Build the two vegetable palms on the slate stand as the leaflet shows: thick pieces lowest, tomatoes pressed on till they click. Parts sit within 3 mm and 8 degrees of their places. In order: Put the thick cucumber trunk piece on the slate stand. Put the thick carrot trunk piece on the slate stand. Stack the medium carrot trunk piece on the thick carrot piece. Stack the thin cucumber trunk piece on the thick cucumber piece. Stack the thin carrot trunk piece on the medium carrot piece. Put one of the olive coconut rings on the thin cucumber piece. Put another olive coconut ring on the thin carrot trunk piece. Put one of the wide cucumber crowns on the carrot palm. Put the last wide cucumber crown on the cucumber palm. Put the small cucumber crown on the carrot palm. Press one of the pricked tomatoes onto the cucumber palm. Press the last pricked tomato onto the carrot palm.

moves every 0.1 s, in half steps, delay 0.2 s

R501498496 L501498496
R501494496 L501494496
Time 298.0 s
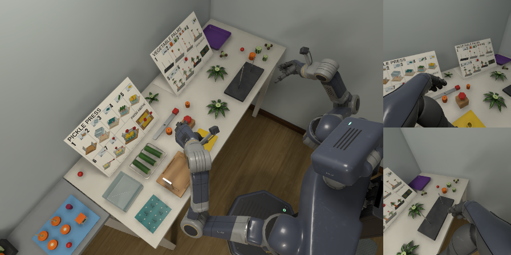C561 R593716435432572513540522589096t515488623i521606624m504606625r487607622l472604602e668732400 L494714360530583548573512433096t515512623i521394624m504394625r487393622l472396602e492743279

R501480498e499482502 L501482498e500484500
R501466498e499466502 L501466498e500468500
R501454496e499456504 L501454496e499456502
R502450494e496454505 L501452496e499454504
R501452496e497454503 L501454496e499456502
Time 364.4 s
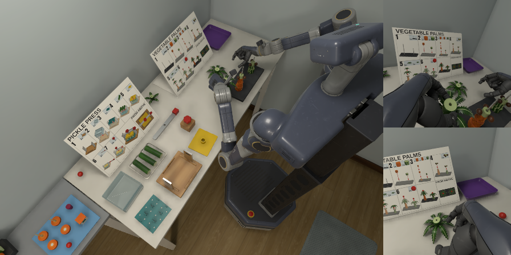C561 R554761500440572466450500587032t515514624i515580625m506543574r490540566l479539560e660681479 L535737452553568551569500428016t515475624i515434626m507455562r490457556l478458551e528760352

R438534542499466504500e392540514 L557450554502514501500e454452574
R440534535499468504500e404564508 L565470554502514501500e473460563
R449532527499470502500e413578498 L569492549500512500500e492482533
R459528519498472501500e422582490 L564514539500512500500e511490534
R474520511498478501500e434574483 L550526527500510500500e515504521
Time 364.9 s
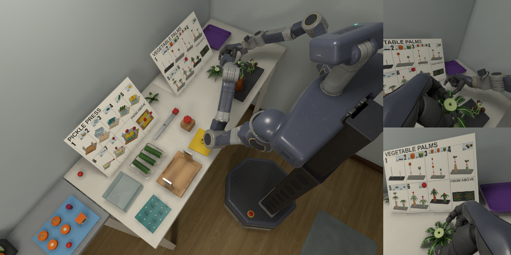C561 R538771511452569446425500566032t515514624i515580625m506543574r490540566l479539560e632693482 L552726467559568543559500420016t515475624i515434626m507455562r490457556l478458551e518748371

R485512502499484502500e453556484 L530526513502506501500
R494502500499492502500 L513518504502504501500
hold
R501498496502500501500
hold
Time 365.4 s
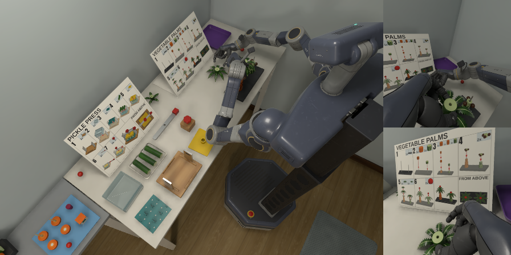C561 R534774513459568439417500556032t515514624i515580625m506543574r490540566l479539560e622705479 L559732471562568540554500416016t515475624i515434626m507455562r490457556l478458551e520750373

hold
R493506488 L499506498
R488516478e495518496 L499514498
R485526473e494526492 L501518498
R488528476t500504500i500496500e490526493 L501520496
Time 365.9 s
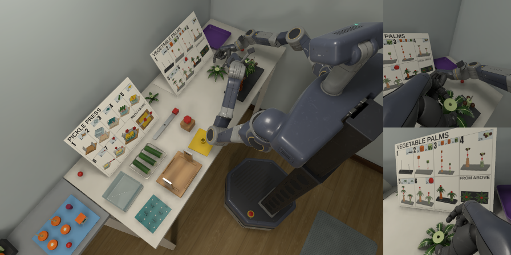C561 R533776511459568440417500556032t515514624i515580625m506543574r490540566l479539560e622706479 L559733471562568540554500416016t515475624i515434626m507455562r490457556l478458551e521750372

R494524484t500505500i500495500 L501532496
R498516493500500500500t500505500 L499542498
R501510496t500504500i500496500 L499552498
R501502496t500504500i500496500 L501556496
Rt500504500i500496500 L501544496
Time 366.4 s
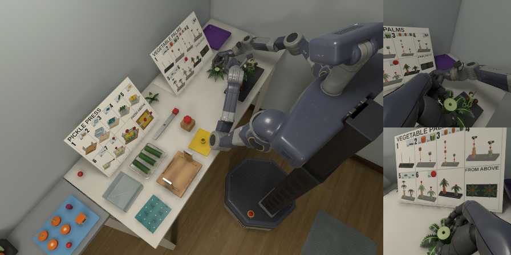C561 R531783508459568439417500556024t515520624i515574625m506543574r490540566l479539560e620711477 L559744471562568540554500416016t515475624i515434626m507455562r490457556l478458551e525755366

Rt500504500i500496500 L501528498t501493499i501507498
Rt500504500i500496500 L501514498t500498500i500502500
Rt500504500i500496500 L501506498t500501500i500499500
Rt500501500i500496500 Lt500502500i500498500
Rt500503499i500498499m500500499 Lt500503500i500497500
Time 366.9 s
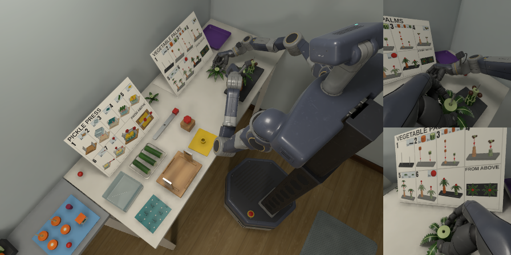C561 R531783508459568439417500556017t515524625i515569625m507543574r490540566l479539560e620711477 L559751471562568540554500416018t515476625i515433626m507455562r490457556l478458551e528758362

Rt500507498i501494498m500500497r500500497l500500498 Lt500504500i500496500
Rt501509498i501493498l501500497 Lt500509500i500489500m500501505r500502504l500502504
Rm500500497r500500497 Lt500507500m500501506r500501504l500501503
Rm500500497r500500497l501501497 Lm499500507r500502507l501502505
Rm500500497r500500497 Lm499500506
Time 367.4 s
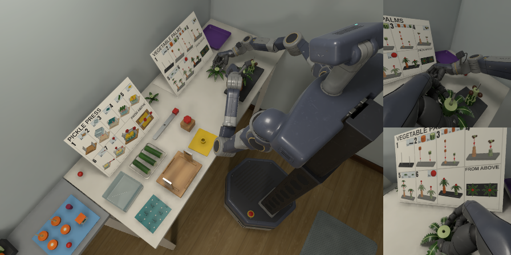C561 R531783508459568439417500556015t515526624i515568625m507543571r490540563l479539557e620711477 L559751471562568540554500416030t515485625i515422626m507456566r490459559l478460553e528758362

R501492496m500500497r500500497l500500498 L499492496m500500505r500500504l500500502
R501482496m500500497r500500497l500500498 L495476494500498500500m500500504r500500502l500500502
R501472496500506500500 L488464492500492500500t500498500i500501500m500500502r500500503l500500503
R503470497500516500500m500500497r500501497l500501498 L480462490500484500500t500493499i500506499m500501500r500500501l501500502e487492509
R507466496499524502500 L468464489501476498500t500497500i500503500m500500501r500500501l500500502
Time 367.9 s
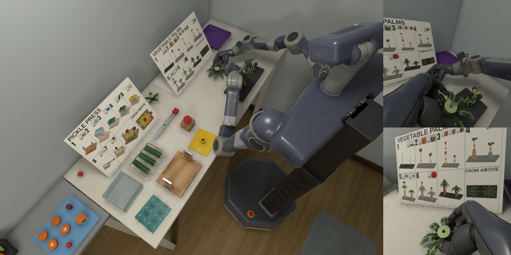C561 R531780508459568440417500556015t515526624i515568625m507544567r490540559l479540554e621709478 L558748471561568541556500417033t515486625i515420626m506456574r490459564l478461557e528758363

R514456496499532502500 L448466487502468499500t500498500i500503500m500500501l500500501
R520448497498536501500t500507499m500501498r500501499l500501499 L431472486502464499500t500494499i501506499m500500498r500500499l500500499
R524444497497536503500 L418482487502464499500t500499500i500502500m500500499r499500500l501500500
R530442496496536505500 L410492486502464499500i500499500m500500501r500500501
R537440496496536505500r499501499 L406500485502464499500r500500501l500500501
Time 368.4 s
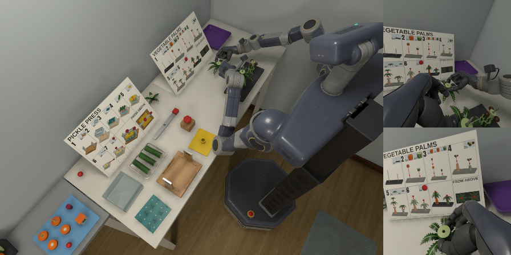C561 R534769508443567452436500577015t515526624i515568625m507544564r490541557l478541552e637696482 L544739469548566557576500435022t515479624i516427625m506457573r490460565l479461559e527757363

R545440496497534503500 L404506485502464499500m500500501e501504484
R552440494499534504500 L404512487504464499500e499504483
R560442493499536504500 L404516487504464499500
R570446489499536502500e576484476 L404520485502464499500
R578454489500536500500 L405522483502464501500
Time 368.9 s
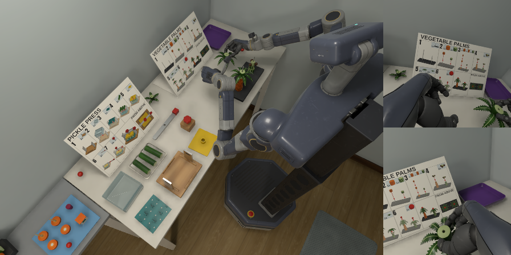C561 R547751509426563477470500595015t515526624i515568625m507545563r490542556l478542551e661685479 L514741466525563573595500468025t515481624i515425625m506457575r490460566l478461560e528759358

R587462488501534498500 L407528483502464501500
R592474483499534498500 L406532485502464501500
R597488482499534496500e573516457 L406534485502464501500
R590504482500532494500 L409536484504464501500
R573518484500526492500 L411538485504462501500
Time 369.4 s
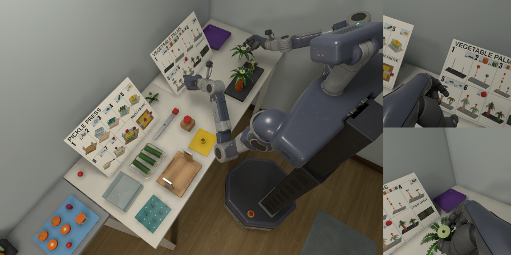C561 R572742506424565503504500600015t515526624i515568625m507545563r489542556l478542551e682684468 L487749463499562578600500501025t515481624i515425625m506457575r490460566l478461560e529759357

R551526488500520494500 L413542485502462501500
R528526491499512496500 L413544485502464501500e480490517
R510518495499506498500e503528497 L415544486502464501500e487494509
R503508497 L415546486502464501500e478482527
R501502498 L418548487502464501500
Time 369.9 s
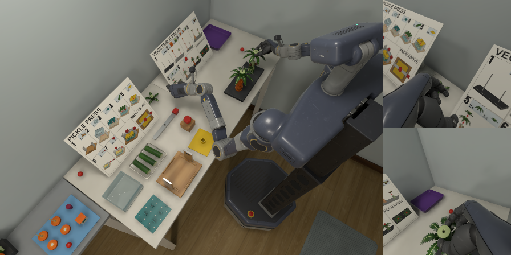C561 R584748504428568515520500598015t515526624i515568625m507545563r489542556l478542551e689692463 L461761459472560575593500536025t515481624i515425625m506457575r490460566l478461560e527758361

L419548485501464502500
L429548488500466500500
L441542489500470500500
L457534492500478500500
L473524494500486500500
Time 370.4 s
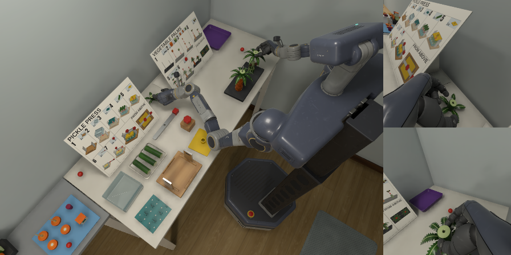C561 R584748504428568515520500598015t515526624i515568625m507545563r489542556l478542551e690692463 L439775456449559563578500563025t515481624i515425625m506457575r490460566l478461560e520750371

L484512497500492500500
hold
hold
L501500496
hold
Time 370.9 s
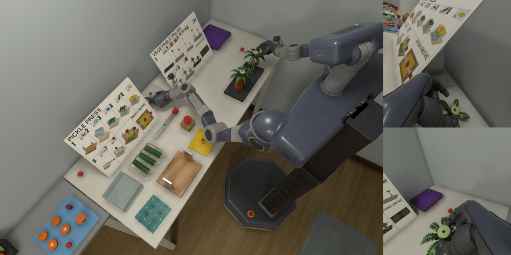C561 R584748504428568515520500598015t515526624i515568625m507545563r489542556l478542551e690692463 L435778456445559559573500568025t515481624i515425625m506457575r490460566l478461560e519747375

hold
R501506498 L492508506
R501514498t502507498r500501500 L485518515
R501518498 L482524518
R501520498500502500500 L485528516502500501500t500496500i500504500
R501528498 L491524508t500495500
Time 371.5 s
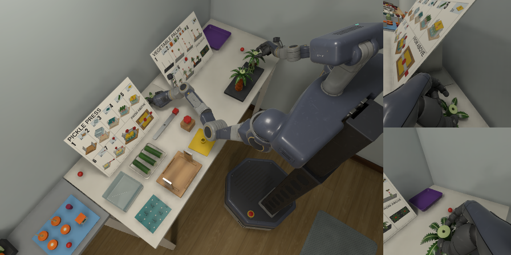C561 R584751504428568515520500598015t516526624i515568625m507545563r490543556l478542551e690695462 L432782459445559559573500568025t515481624i515425625m506457575r490460566l478461560e517743379

R501538496 L498516499i500505500
R501534496e501548490 L499508496t500496500i500505500
R501524496t500505499i501495499e501544488 Lt500496500
R501514498t500502500i500498500 Li500505500
Rt500499500i500501500 Lt500496500i500505500
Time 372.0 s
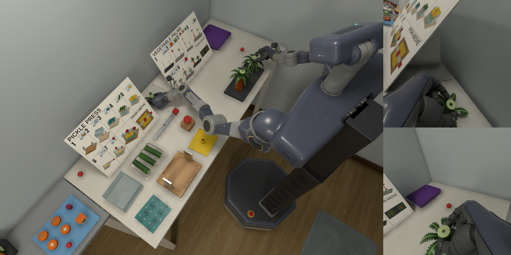C561 R584760504429568515521500598015t516526624i515568625m507545563r490543556l478542551e690706460 L431786460445559559573500568015t515475624i516432625m506457574r490460566l478461560e517741383

R499500498t500498500i500502500 Lt500496500i500505500
Rt500497500i500503500 Lt500496500i500505500
Rt500496500i500504500 Lt500497499i500504499m500500499r500500499
R501498498t500491500i500507500m500499505r500499502l500499501 Lt500493498i501508498m500500497r500500497l500500498
Rt499492500i500506500m500498507r500498506l501498505 Lt500492497i501508497l501500497
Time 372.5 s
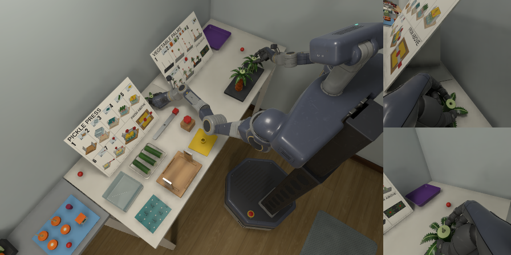C561 R584761504429568515521500598021t516523624i515572625m507545563r490543556l478542551e690708460 L431786460445559559573500568011t515472625i515436626m506457574r490460566l478461560e517741383

Ri500505500m500499508r500499504l500499504 Lt500490498i501509498m500500497r500500497
Rm500500506 Lm500500497r500500497l501499497
R503490497r500500502l500500502 L501492498m500500497r500500497
R506476495500498500500m500501502 L501482498t501491498i501509497m500500497r500500497l500500498
R509466505500496500500r500500502 L503468497500504500500m500500497r500500497l500500498
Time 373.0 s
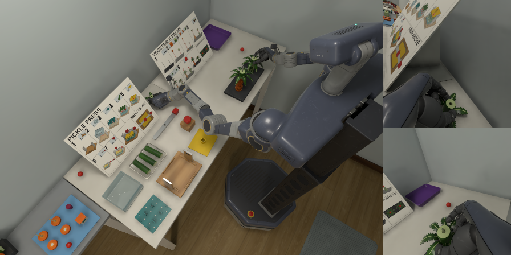C561 R584760504428568515521500598031t515515624i515579625m507543573r490541561l478540556e690707460 L431786460445559559573500568010t515471624i515436626m506456569r490460561l479460555e517741383

R512464522501492498500r500500502l501500502 L509452492500512500500
R511472543501492498500t500502500i500499500r500499503l501499503e498432514 L518438487500518500500m500500497r500499497l500499498
R507490569501492498500t500506500i500495500m500500499r500499502l501500501e483444522 L537426481500522500500
R504510587499492498500t500501500i500500501m500500501r500499502l500500501 L554422480498524499500m500500497l500499498
R502528592501492498500t500505500i500496500m499500500r501500500l500500499 L570426483500524500500
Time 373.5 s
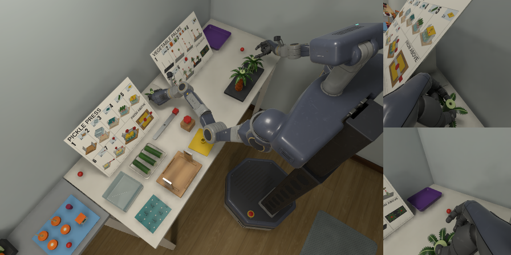C561 R587753512428569511516500599031t515515624i515579625m507544574r490541565l479539559e692696461 L434774459451559564579500561010t515471624i515436625m507456566r490459558l479459553e517747375

R500540592500492500500t500501500i500499500m500500501r500500501l500500501 L579432485500524500500m500499498r499499499l500499499e522530459
R499550589500492500500t500505499i500494499m500500499r500500499l501500499 L584438489500522500500e520522468
R496554586502492501500t500498500i500501500m500500501r500500501l500500501 L590446493500522500500e521518477
R493560581502490501500i500501500 L593452496500520500500
R490564576502490501500m500500501 L597454497500518500500
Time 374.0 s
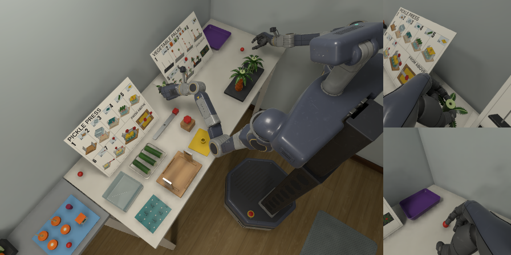C561 R587765540428569505507500600023t515521624i515573625m506544574r490540566l479539559e678693471 L458754455468560573592500540010t515471624i515436625m507455563r490458556l478458551e525757361

R491562568499490502500 L598458501500518500500
R491554552499490502500 L599462504500518500500
R491538531502492501500 L600466506501518498500
R494522513500496500500 L602468509501518498500
R499508504501498498500 L603470511500518500500
